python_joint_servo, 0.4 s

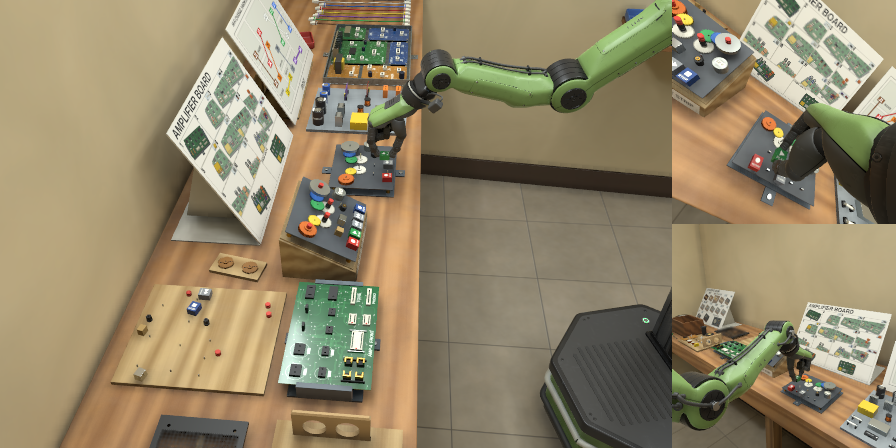R joints 41 10 65 -70 13, 695 -270 81, 0 0 -100, 96 -29 0, 8, tips 16 31 124, 16 63 125, 6 45 63, -10 43 56. Torso joints 714. Base. Camera 988 918 894, -11 -76 -64, -99 17 -2
arm.servo_j([0.719, 0.175, 1.134, -1.230, 0.221])
arm.gripper.move(0.008)
arm.move_thumb(0.016, 0.031, 0.124)
arm.move_index(0.016, 0.063, 0.125)
arm.move_middle(0.006, 0.045, 0.063)
arm.move_ring(-0.010, 0.043, 0.056)
torso.move(0.714)
base.move(0.000, 0.000, 0.000)

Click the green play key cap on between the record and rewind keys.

arm.servo_j([0.697, 0.177, 1.151, -1.225, 0.225])
arm.gripper.move(0.000)
arm.move_thumb(0.016, 0.040, 0.122)
arm.move_index(0.017, 0.054, 0.123)
arm.move_ring(-0.010, 0.042, 0.056)
